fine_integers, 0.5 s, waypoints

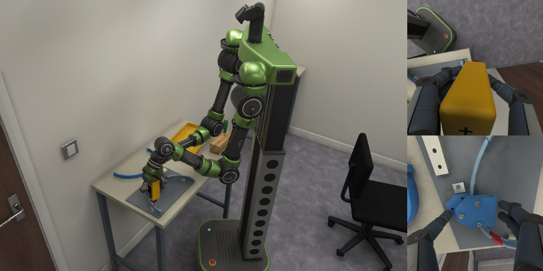R 494 48 912, 0 0 -100, -76 65 0, 83, tips 0 -51 146, 12 49 147, -12 49 147. L 486 316 1092, 0 0 -100, 78 63 0, 35, tips 0 24 143, 12 -28 146, -12 -28 147. Base. Camera 365 1376 2132, -8 -82 -57, -100 7 4
49419,4760,91174,-13173,28481,37,8346,0,-5120,14575,1151,4935,14697,-1151,4937,14697,48584,31606,109196,13594,28301,-41,3475,0,2367,14328,1152,-2814,14617,-1151,-2822,14654,0,0,0

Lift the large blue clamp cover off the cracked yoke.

49390,4757,91174,-13172,28480,38,6941,0,-4372,14573,1151,4202,14695,-1151,4204,14695,48588,31598,109297,13593,28299,-40,1996,0,-1360,12324,1152,560,13265,-1152,642,13290,1,-1,1
